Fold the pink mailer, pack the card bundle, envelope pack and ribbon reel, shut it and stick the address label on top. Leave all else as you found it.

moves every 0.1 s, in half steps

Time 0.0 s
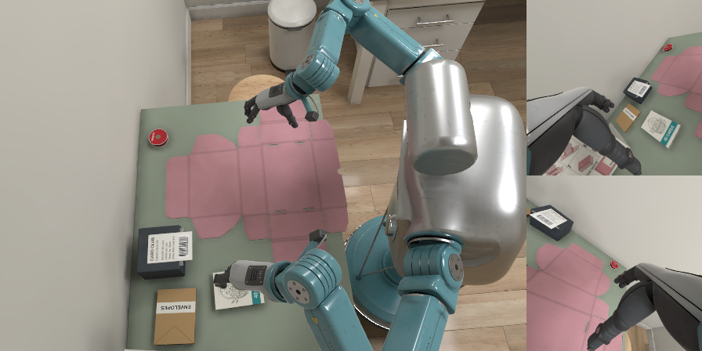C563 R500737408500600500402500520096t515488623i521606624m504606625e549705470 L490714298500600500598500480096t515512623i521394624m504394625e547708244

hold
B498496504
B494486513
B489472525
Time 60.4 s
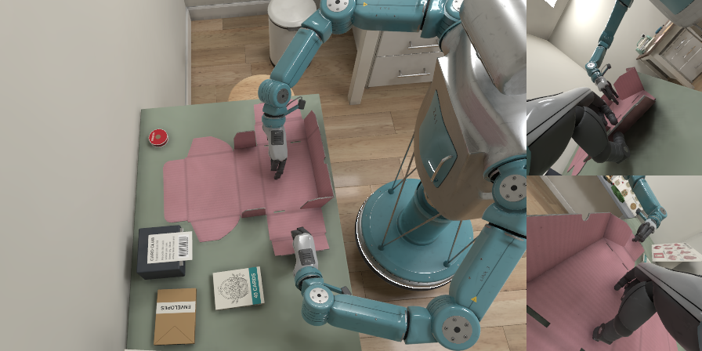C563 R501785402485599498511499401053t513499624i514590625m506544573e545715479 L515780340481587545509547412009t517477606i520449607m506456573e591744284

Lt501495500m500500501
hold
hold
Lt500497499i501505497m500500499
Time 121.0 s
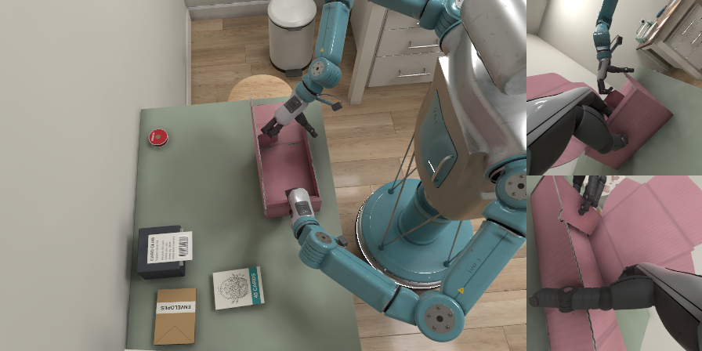C563 R504776426470595506426481436071t595482587i523566597m505570602e557708504 L512775366473589536511541409013t515475624i516438624m507455569e583737287

L501532507492502497500t501495499i500501500
L500534506485502495500
L500536503479502495500
L501538499476500495500
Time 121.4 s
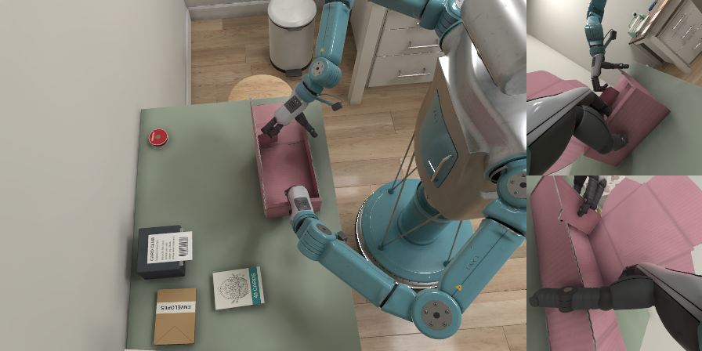C563 R504776426470595506426481436071t595483587i523566597m505571603e557708504 L511776366474593526511530405013t515474624i516439624m507455566e580735287

L503538497475500494500
L502540496476500492500t500493499i500503499
L503540494476502492500t500493499i500504499m500501505
L503540494480502494500t500492499i500506499m500501505
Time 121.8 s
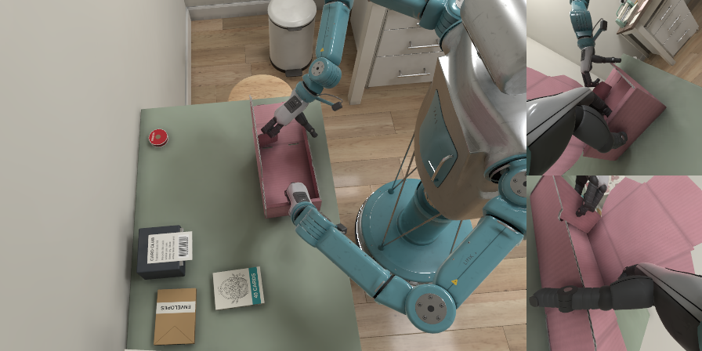C563 R504776426470595506425481436071t595483587i523566597m505571603e556708504 L511776366476596511512514402008t516471623i516440624m507455564e576730289

L503540494486500494500t501492499i501506499e490496507
Lt501491498i501507498
L504538493496500496500t500489497i501507498m500501506
Lt501488497i501508498
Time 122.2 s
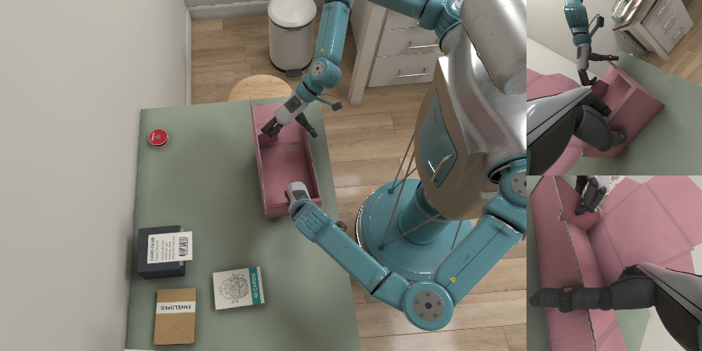C563 R504776426470595506425481436071t595483587i523566597m505571603e556708504 L511777365476597507512510401005t516469623i517445623m507455563e574728289

Lt501487497i501507498m500501505
Lt501486496i501508497
Lt501484495i502510496
Lt501483495m500502505
Lt501482495i502511496m500502504
Lt502481494i502512495
Lt502480493i502513494
Lt502479493i502514494
Lt502478492i503515493m500502503
L503534494496500496500
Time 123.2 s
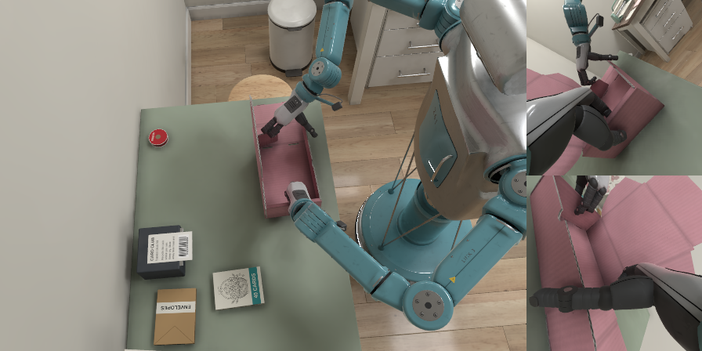C563 R504776426470595506425481436071t595483587i523566597m505571603e556708504 L511777365476597506512510401003t516468624i517447623m506454562e574728290

L503530494t502477491i503516492
L504528493493502496500t502476491i500517491m500502503
L503526492490502495500t502475491i500518491
Lt502475490i502519490m500502502
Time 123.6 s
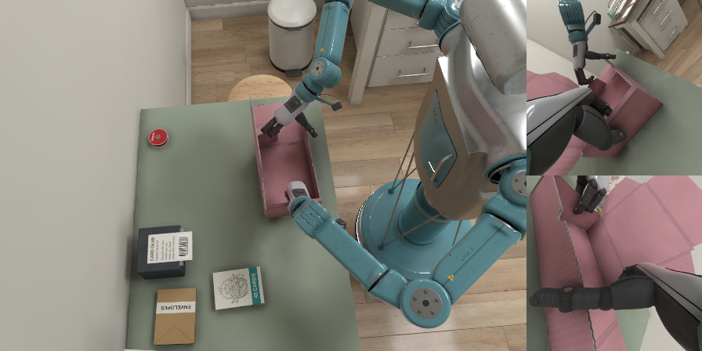C563 R504776426470595506425481436071t595483587i523566597m505570602e556708504 L511777365477597502512504401002t516467623i520447623m506454562e573727291

L503526492494500497500t503474490i501520490
L503530492t503473489i501519490
L503534492t503473488i502520489
Lt503472488m500501502
